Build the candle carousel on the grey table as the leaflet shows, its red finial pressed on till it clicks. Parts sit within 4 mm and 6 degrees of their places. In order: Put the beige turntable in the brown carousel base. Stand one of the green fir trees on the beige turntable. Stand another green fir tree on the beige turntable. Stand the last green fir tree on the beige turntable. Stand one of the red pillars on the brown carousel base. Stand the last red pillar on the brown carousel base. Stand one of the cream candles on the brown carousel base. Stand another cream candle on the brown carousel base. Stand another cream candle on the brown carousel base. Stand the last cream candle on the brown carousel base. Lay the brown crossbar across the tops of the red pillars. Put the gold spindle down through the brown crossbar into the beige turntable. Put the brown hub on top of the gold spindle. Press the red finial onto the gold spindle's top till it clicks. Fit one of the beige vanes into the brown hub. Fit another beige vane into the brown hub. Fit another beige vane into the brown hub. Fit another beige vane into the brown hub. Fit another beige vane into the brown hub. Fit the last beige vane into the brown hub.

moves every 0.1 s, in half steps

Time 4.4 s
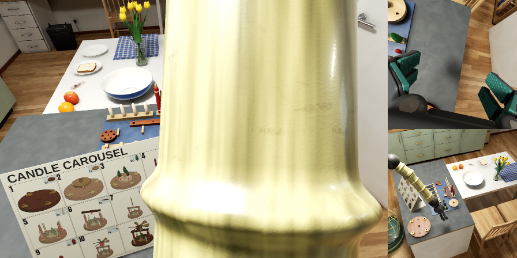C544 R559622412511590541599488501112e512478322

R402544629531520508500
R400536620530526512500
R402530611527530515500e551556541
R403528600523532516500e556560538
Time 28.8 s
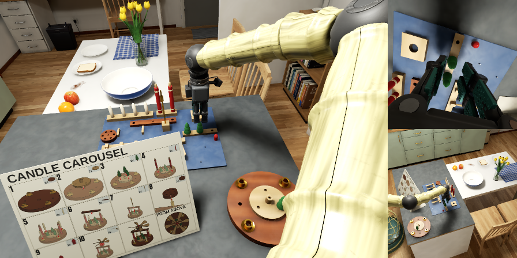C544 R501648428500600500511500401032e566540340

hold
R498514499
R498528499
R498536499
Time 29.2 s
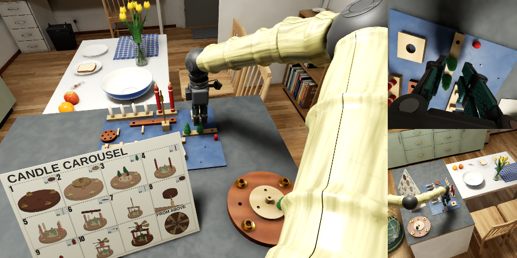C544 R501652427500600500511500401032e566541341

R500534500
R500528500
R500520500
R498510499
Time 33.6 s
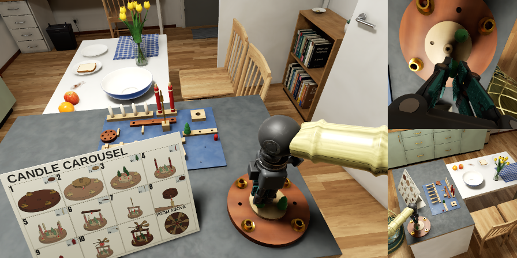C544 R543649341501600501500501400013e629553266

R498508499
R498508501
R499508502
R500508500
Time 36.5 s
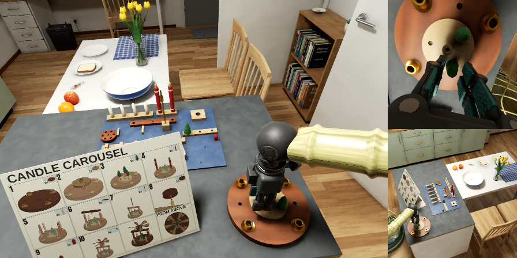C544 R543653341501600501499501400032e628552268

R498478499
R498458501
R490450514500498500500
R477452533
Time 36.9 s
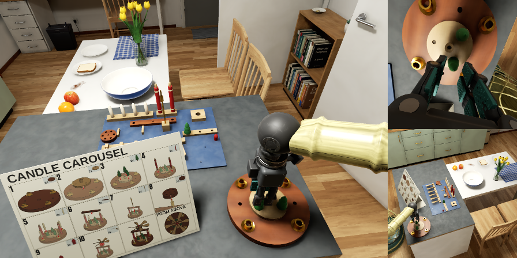C544 R542646342500600502499502400032e628551267

R461462560499498498500
R447472581498498499500
R439480589500496500500
R438486591500496500500
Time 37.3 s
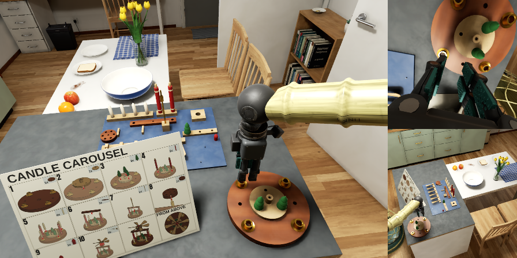C544 R532639359501600501502501400032e616535288

R440492592500496500500e429466597
R440496594501496502500
R440498592
R440500594502498501500
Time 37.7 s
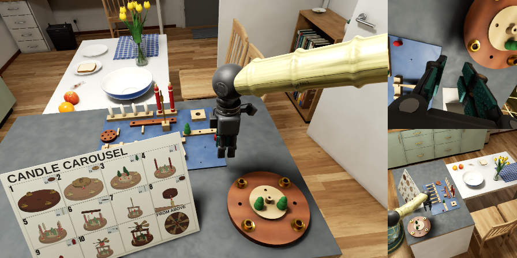C544 R519638379500600500504500400032e600528308

R440502594502496501500
R440504594502496501500
R442508592502496501500
R442510592
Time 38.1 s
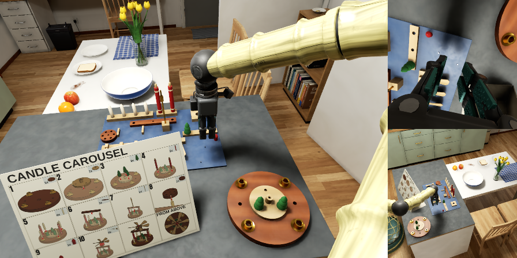C544 R505639399501600500507500400032e583528325

R442514592502496501500
R443518590
R449524584502498501500
R456528571502498501500
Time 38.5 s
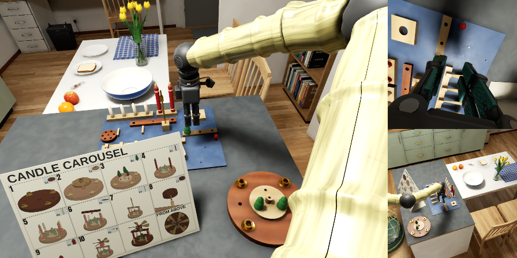C544 R493643419500600499509499400032e566534339

R470530550502498501500
R485528527502498501500
R497516512
R501504502
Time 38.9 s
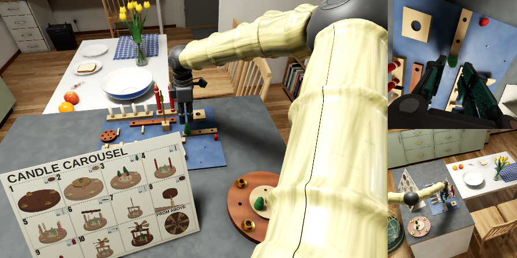C544 R488648426500600500511500401032e558539344

hold
hold
hold
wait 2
R502498499
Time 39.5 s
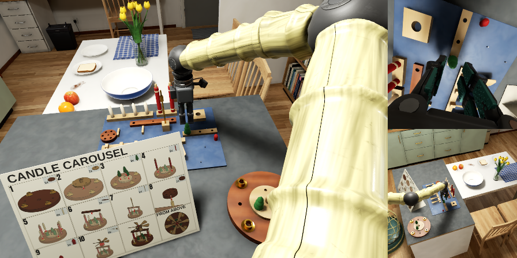C544 R489648426500600500511500401032e559539344

hold
hold
hold
R498516499
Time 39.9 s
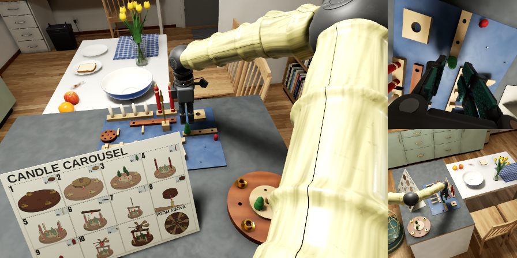C544 R489648426500600500511500401032e559539343

R498530499
R498536499
R498532499
R501528498
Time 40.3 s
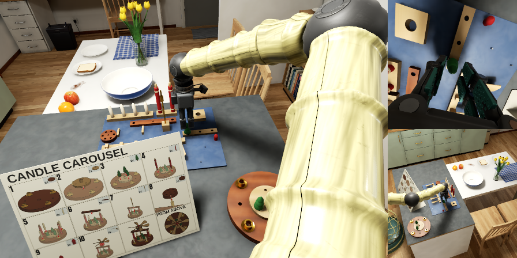C544 R489655426500600500511500401032e558543345

R500520500
R500510500
hold
hold
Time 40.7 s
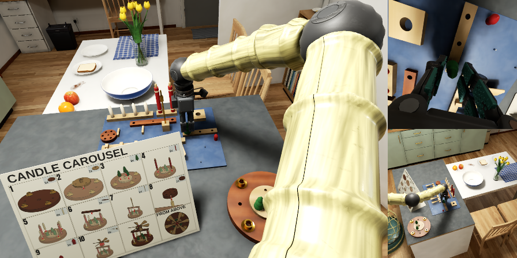C544 R489658426500600500511500401032e558544345

R500498500500500500477
hold
hold
hold
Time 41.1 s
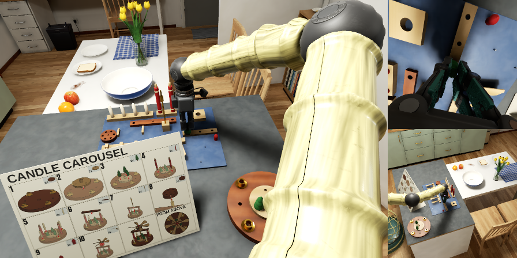C544 R489658426500600500511500401014e558544345

hold
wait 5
R498478499
R501458496
R513450483
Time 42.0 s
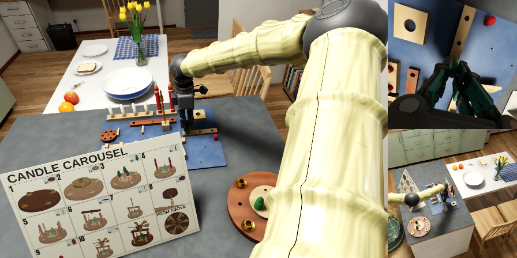C544 R489654426500600500511500401013e559542344

R528454466500502500500
R545460448
R561468433500504500500
R565476426
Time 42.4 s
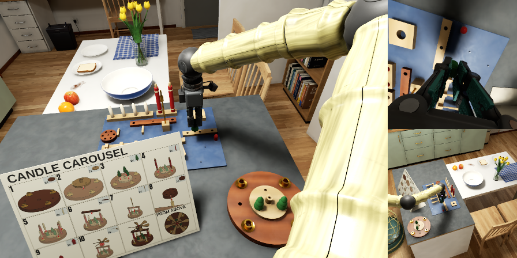C544 R498645416500600501509501400013e571534335

R566480422498504499500
R566484422
R568486423498504499500
R568492423498504499500
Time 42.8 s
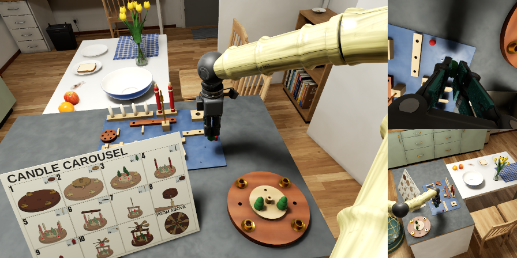C544 R513642399500600502506502400013e589531321

R569494421498504499500
R569496421
R568498423498504499500
R566500422
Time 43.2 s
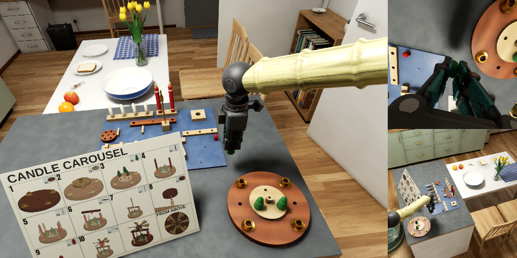C544 R528641382500600502503502400013e605532304

R568502423499504498500
R568506423
R566512424498504499500
R560518431
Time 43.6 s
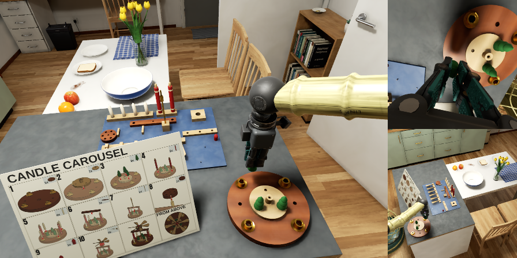C544 R543642365500600502501502400013e620540283

R550522443
R533526461499502498500
R518524480
R506516491
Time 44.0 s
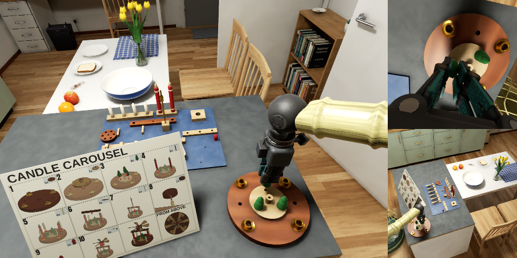C544 R551647356500600501499501400013e626548272

hold
hold
hold
R498500499
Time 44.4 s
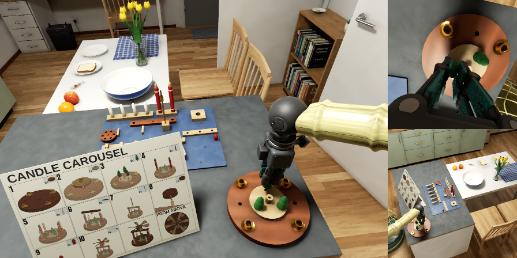C544 R551648356501600501499501400013e626549271

R498504499501500498500
R498508499
R498510499
R500510500
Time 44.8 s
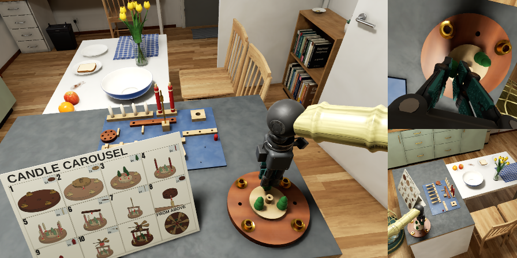C544 R551650356501600501499501400013e626548272

R500508500
R501508498
R499508498
R498510499
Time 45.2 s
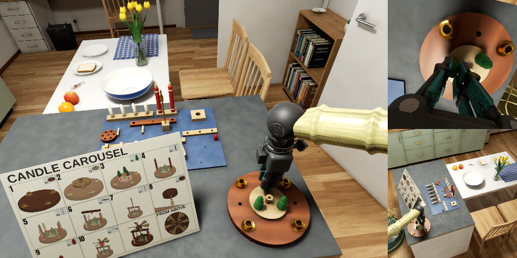C544 R551652356501600501499501400013e626549273

R498510499
R500508500
hold
hold
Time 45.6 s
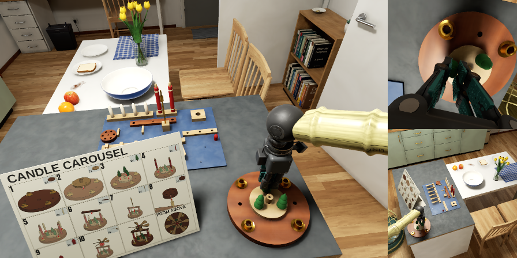C544 R551654356501600501499501400013e626549274

hold
hold
hold
R496500499
hold
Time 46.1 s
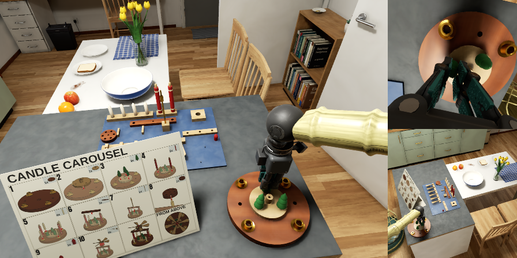C544 R551654356501600501499501400013e626549274

hold
hold
R498498499500500500519
hold
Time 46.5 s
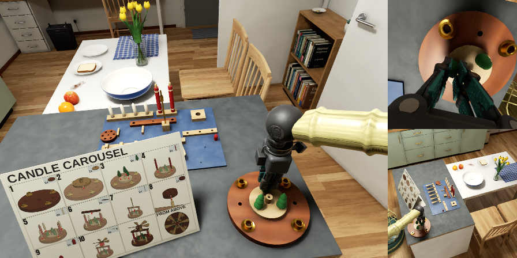C544 R551654356501600501499501400017e625548274

hold
hold
hold
hold
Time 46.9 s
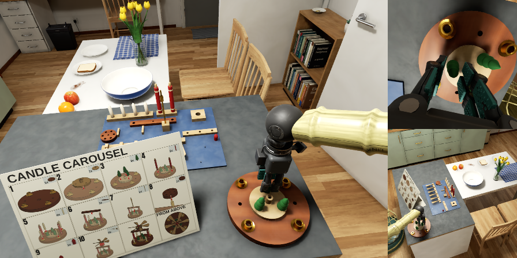C544 R551653356501600501499501400033e625548274

R498480499
R498458501
R489448511
R476448529
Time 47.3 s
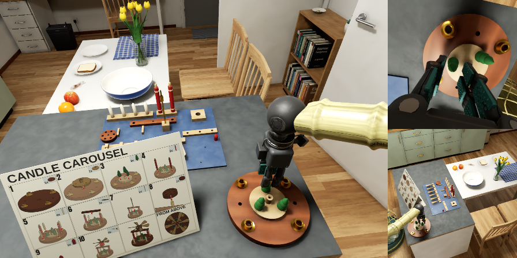C544 R550646357501600502499502400033e626547273

R459452553500498500500
R444458570
R438464579500498500500e441446588
R438466579500498500500
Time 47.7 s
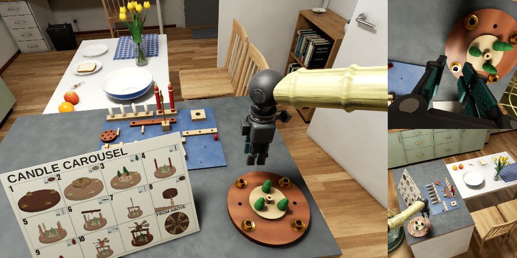C544 R539637371501600501501501400033e615535289

R438470579500496500500
R437474582
R437476582
R437476582502498501500
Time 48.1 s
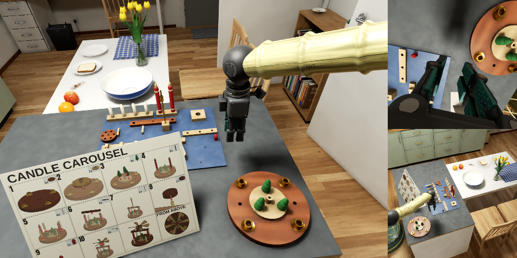C544 R526631389501600501503501400033e600527307

R437478581502496501500
R437478582
R437480582499498502500
R437482582
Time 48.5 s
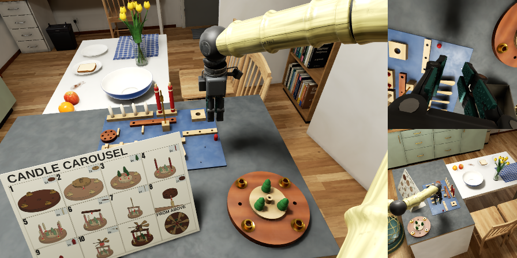C544 R512626407501600500505500400033e584524322

R437484582502498501500
R435484582502496501500
R437486582502496501500
R436486584
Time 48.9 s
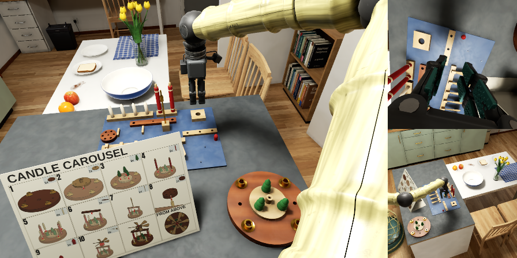C544 R498623425500600500507500400033e566526335

R436488584502498501500
R434490584
R434494584502498501500
R437496582502496499500
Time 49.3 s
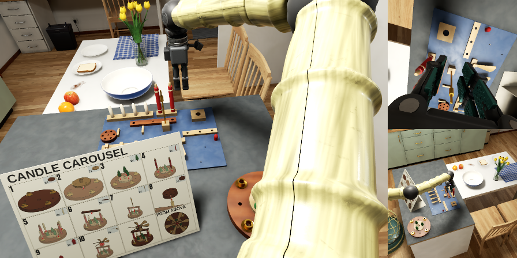C544 R483620444500600499508499400033e546532347

R443502576
R451510566502498501500
R467516547
R482518528
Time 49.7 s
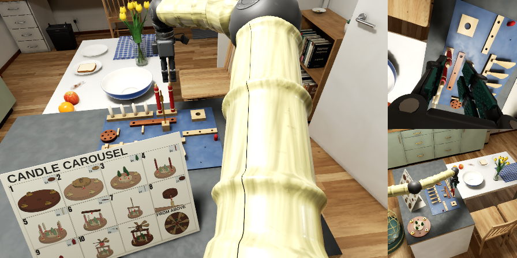C544 R472622458499600499510499401033e528541354

R497512512
R501504502502500499500
hold
hold
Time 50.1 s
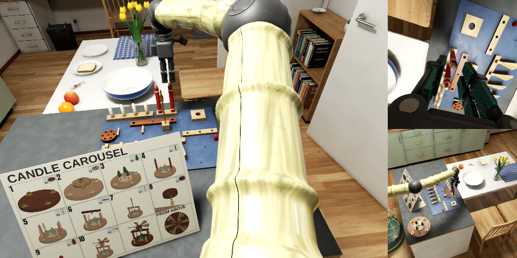C544 R472624460500600500510500401033e526543355

hold
hold
hold
hold
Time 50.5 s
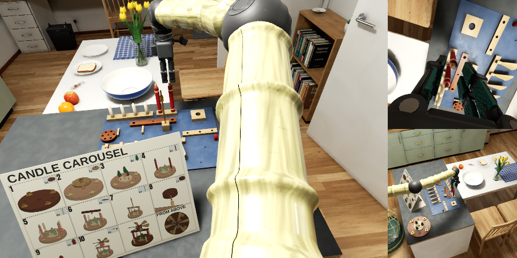C544 R472624460500600500510500401033e526543355

hold
hold
R501516498
R502536499
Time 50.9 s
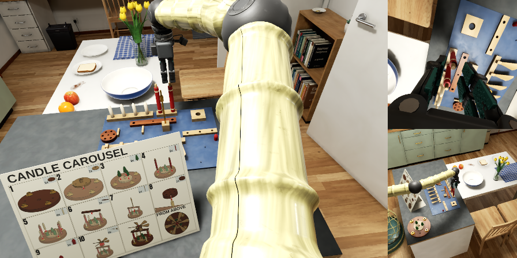C544 R472625459500600500510500401033e526543355

R502548499
R500550500
R499546498
R499538498
